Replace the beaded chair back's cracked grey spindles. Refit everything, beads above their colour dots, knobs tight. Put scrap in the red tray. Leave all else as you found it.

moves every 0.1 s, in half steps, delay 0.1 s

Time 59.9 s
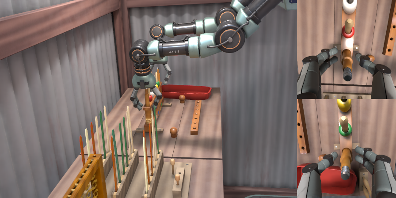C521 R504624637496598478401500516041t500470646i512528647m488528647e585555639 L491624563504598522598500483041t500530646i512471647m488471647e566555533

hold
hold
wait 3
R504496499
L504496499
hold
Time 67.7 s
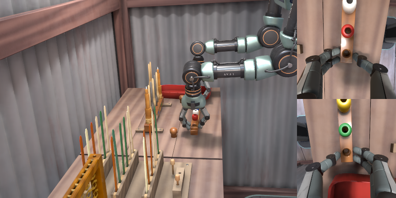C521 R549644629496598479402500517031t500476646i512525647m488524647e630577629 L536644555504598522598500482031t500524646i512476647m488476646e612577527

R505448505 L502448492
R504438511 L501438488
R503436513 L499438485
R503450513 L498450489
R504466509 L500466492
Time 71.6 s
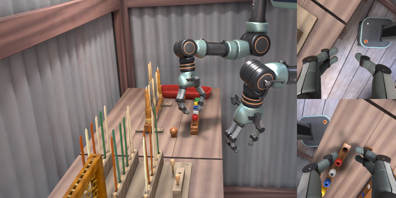C521 R535628556508598480407500464041t500470646i512528647m488529647e605577597 L564628480492597521593500536041t500530646i512472647m488472646e643577497

R495504505495506505500
R490508508492512508500t500506500i500495500m500495500
R487512511489518512500t500505500i500495500m500495500
R485514513485522513500t500503499i500499500m500498500
R481514512480526514500t500507498i500495499m500495499
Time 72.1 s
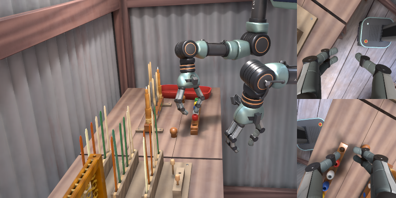C521 R532630558500597474404493472028t500477646i512523647m488523647e607578602 L564628480492597521593500536041t500530646i512472647m488472646e643577497

R481512512480526516500t500503499i500499499m500498499
R483508512480526516500t500506499i500495499m500495499
R485506513478526513500t500498501i500500501m500500501
R485504511478526513500t500497501i500500501m500500501
R487502511478528513500
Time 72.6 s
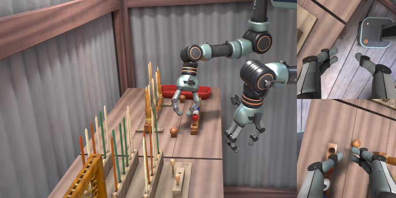C521 R526633561478588457403477502019t500482645i512519646m488519646e613577616 L564628480492597521593500536041t500530646i512472647m488472646e643577497

R487502513479526511500
R487502513479526511500
R487502513478526513500
R489500512480526514500
R488500514481528512500
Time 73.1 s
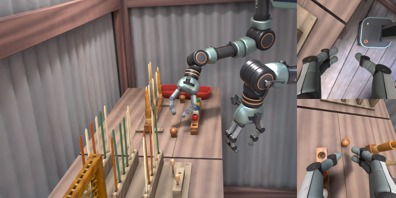C521 R522634563459576449409470528022t500480645i512520647m488519647e618576622 L564628480492597521593500536041t500530646i512472647m488472646e643577497

R488500516481528512500
R489500518480528514500
R488500518480526514500
R489500518480526514500
R488498518482528514500
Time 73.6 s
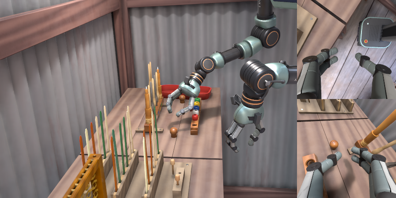C521 R517634568436559450425468558023t500480645i512520647m488519647e625574625 L564628480492597521593500536041t500530646i512472647m488472646e643577497

R489500518482530514500
R489498518482528514500
R489498520483528512500
R489498520483528512500
R487498520483530512500
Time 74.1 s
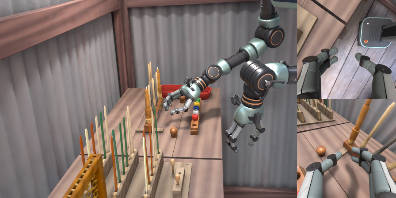C521 R513633574418542461448472581023t500480645i512520647m488519647e628575621 L564628480492597521593500536041t500530646i512472647m488472646e643577497

R487500520485530513500
R489500518485530511500
R491502519485532511500
R491502519485532511500
R494502517484532508500
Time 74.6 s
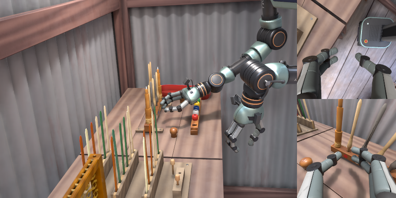C521 R509634580406528482476482595023t500480645i512520647m488519647e628576614 L564628480492597521593500536041t500530646i512472647m488472646e643577497

R494502515484532506500
R496504516486532507500
R499506514486532507500
R501506513488528505500
R502504509491524504500
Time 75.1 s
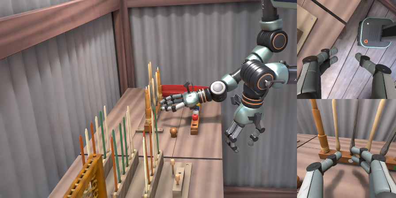C521 R508635584402522504503494600023t500480645i512520647m488519647e625577606 L564628480492597521593500536041t500530646i512472647m488472646e643577497

R504504507494518501500
R503502505496512501500
hold
hold
R498500501
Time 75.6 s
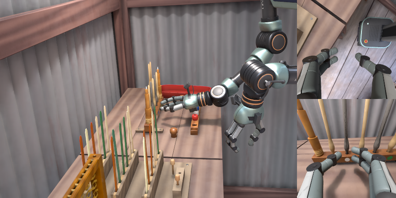C521 R508636586404520517518500598023t500480645i512520647m488519647e623577602 L564628480492597521593500536041t500530646i512472647m488472646e643577497

R491500502498502500500
R483502504
R474502506
R471502508500500498500
R470500507
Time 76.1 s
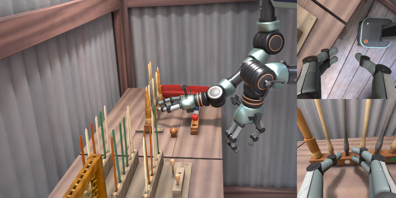C521 R504637587404521518519500598023t500480645i512520647m488519647e619578602 L564628480492597521593500536041t500530646i512472647m488472646e643577497

R474500506
R480498506
R486498505
R491498502
hold
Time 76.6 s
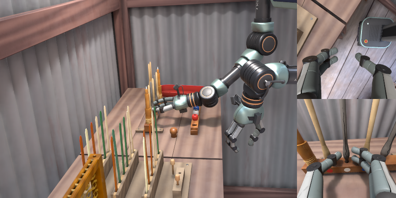C521 R497637588404521518519500598023t500480645i512520647m488519647e613578602 L564628480492597521593500536041t500530646i512472647m488472646e643577497

hold
hold
R502498500t500505500i500495500m500494500
hold
Rt500505500i500495500m500494500
Rt500501500i500495500m500494500
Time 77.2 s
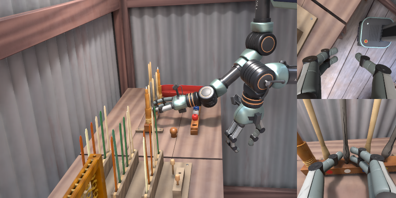C521 R497637588404521518519500598014t500484646i512515647m488514647e613578602 L564628480492597521593500536041t500530646i512472647m488472646e643577497

Rt500499500i500495500m500494500
Ri500494500m500499500
Rt500513495i500492497m500491496
Rt500525488i500485492m500483491
Rt500532482i500478488m500476487
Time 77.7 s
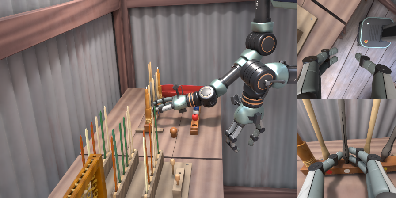C521 R497637588404521518519500598010t500484645i512511647m488512647e613578602 L564628480492597521593500536041t500530646i512472647m488472646e643577497

hold
R502496500
R502494500m500476488
R502488500
R502482500
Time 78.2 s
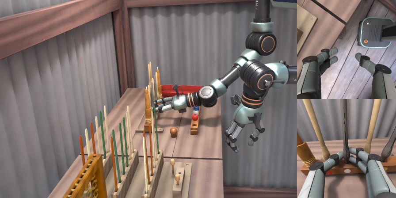C521 R497637588404522518519500598008t500486645i512511646m488512646e613578602 L564628480492597521593500536041t500530646i512472647m488472646e643577497

R502474500
R502470500
R502466499
R502468499
R502472500
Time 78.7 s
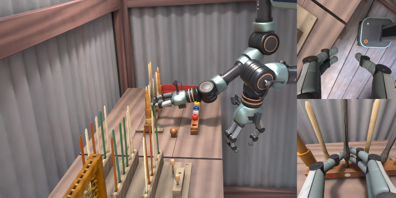C521 R497632588404522518519500598008t500486644i512512646m488512647e617578603 L564628480492598521593500536041t500530646i512472647m488472646e643577497

R500466500
R508480500
R504486499t500528484i500477488
R502490500
R500492502
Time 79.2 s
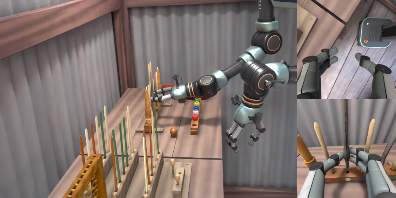C521 R497626588404521518519500598008t500487644i512512646m488512647e619578604 L565628480492597521593500536041t500530646i512472647m488472646e643577497

hold
R502496500
hold
hold
hold
R511498498
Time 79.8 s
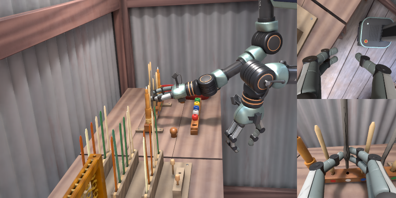C521 R497625588404521518519500598008t500487644i512512646m488512647e619578604 L564628480492597521593500536041t500530646i512472647m488472646e643577497

R519498496
R536500494
R549502491501496502500
R560506490501490504500
R566514489501482504500
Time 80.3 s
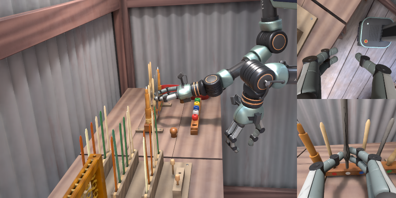C521 R505625586403520516517500599008t500487644i512512646m488512647e628576604 L564628480492597521593500536041t500530646i512472647m488472646e643577497

R562520488501474504500
R556522491500468502500
R547524493497466495500
R538520495494466490500t500527485m500475487
R533516500494468484500
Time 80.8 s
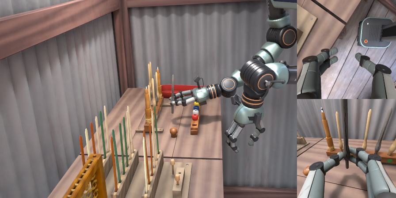C521 R520631583403521490490501600008t500487644i512512646m488512647e638573614 L564628480492597521593500536041t500530646i512472647m488472646e643577497

R525512506493472480500
R518504511493478478500
R511498513495482476500
R509494514496484474500
R507492522499488471500
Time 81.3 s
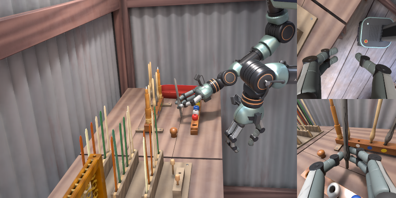C521 R526634585414539468469511595008t500487644i512512646m488512647e639569629 L564628480492597521593500536041t500530646i512472647m488472646e643577497

R507488532502492466500
R504482544505500464500
R505480548508506465500
R507476549510510465500
R509476547512512466500
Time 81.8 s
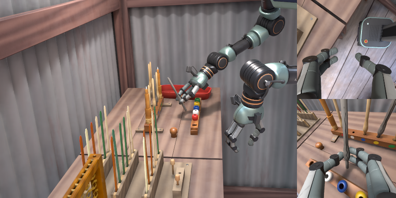C521 R527631594429563467471517594008t500487644i512512646m488512647e634564645 L564628480492597521593500536041t500530646i512472647m488472646e643577497

R511478548514514466500
R513482548516514469500
R516484551517516471500
R518488554519516472500
R519492558519516472500
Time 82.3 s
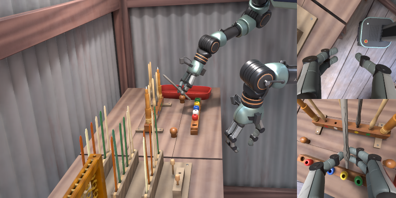C521 R531627609451586487489508599008t500487644i512512646m488512647e622555661 L564628480492598521593500536041t500530646i512472647m488472646e643577497

R518496562521516472500
R516502563521516472500
R517506568519516472500
R518510572517518471500
R518512572517518471500t500527486i500476487
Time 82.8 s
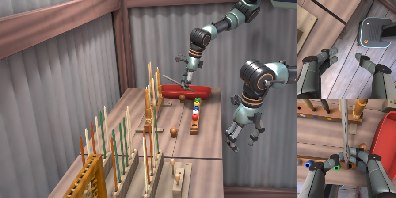C521 R535628628475596510504491600008t500487644i512512646m488512647e611549667 L564628480492598521593500536041t500530646i512472647m488472646e643577497

R517518574515518471500
R517522574511518470500
R521524575507520469500
R522526571505522470500
R525528568501522471500
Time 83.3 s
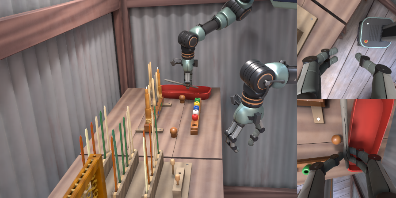C521 R541634648506597522517477596008t500486644i512512646m488512647e603548667 L564628480492598521593500536041t500530646i512472647m488472646e643577497

R526530562497522470500
R526528554496520474500
R523528541494518480500
R520526527495514486500
R514526518496510491500
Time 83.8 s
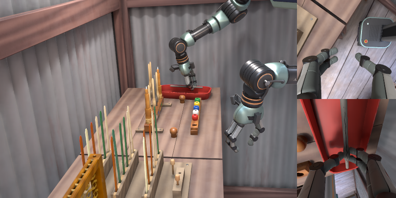C521 R547641662531594516529475593008t500486644i512512646m488512647e599550665 L564628480492598521593500536041t500530646i512472647m488472646e643577497

R506524508
R504520501
R502512499
R502506499
hold
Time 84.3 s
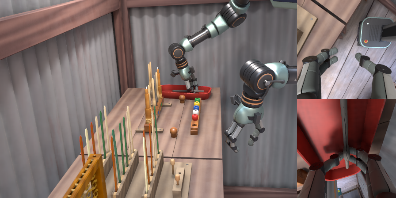C521 R548648664536593512532476592008t500486644i512512646m488512647e597555660 L564628480492598521593500536041t500530646i512472647m488472646e643577497

hold
hold
R502498500502502500500t500523489i500479489m500478489
Rt500510496i500491496m500490496
R502498499500500500500t500499500i500501500m500501500
Rt500498500i500502500m500502500
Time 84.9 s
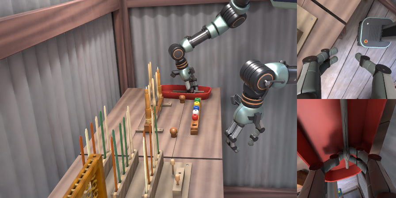C521 R548648664535593513532475591009t500486645i512512647m488513647e597555660 L564628480492598521593500536041t500530646i512472647m488472646e643577497

R500498500t500497500i500502500m500502500
R500496500t500496500i500503500m500503500
R502492499t500496500
R502484499500498502500t500497500
R498476501499498506500i500503500m500503500
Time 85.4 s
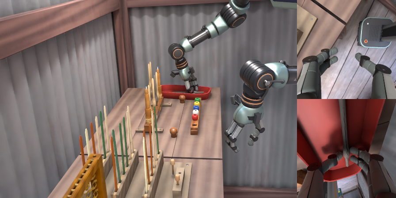C521 R548647664535593513532475591018t500481644i512517647m488517647e597554661 L564628480492598521593500536041t500530646i512472647m488472646e643577497

R490470506498498510500t500499501
R478468507496496518500
R468470507494494525500
R461474501493494531500
R456476494490492535500m500500499
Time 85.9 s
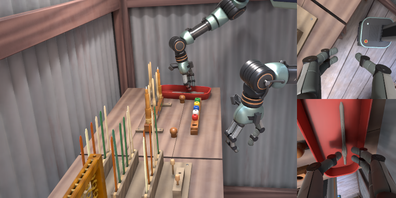C521 R542640666520597510532484593022t500480645i512519647m488519647e599542671 L564628480492598521593500536041t500530646i512472647m488472646e643577497

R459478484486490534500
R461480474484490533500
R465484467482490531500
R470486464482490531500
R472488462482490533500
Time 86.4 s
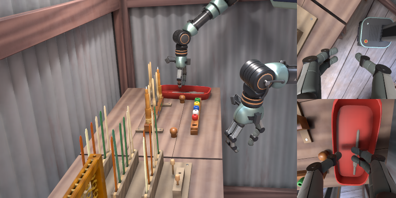C521 R530636659489599497525506597022t500480645i512519647m488519646e598529678 L564628480492598521593500536041t500530646i512472647m488472646e643577497

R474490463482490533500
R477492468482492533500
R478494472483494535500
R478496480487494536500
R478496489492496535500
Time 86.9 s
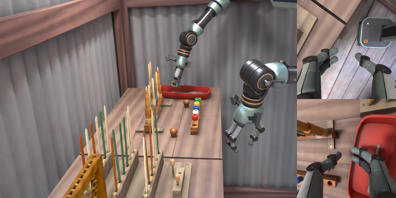C521 R522634650460590480512527596022t500480645i512519647m488519646e601528679 L564628480492598521593500536041t500530646i512472647m488472646e643577497

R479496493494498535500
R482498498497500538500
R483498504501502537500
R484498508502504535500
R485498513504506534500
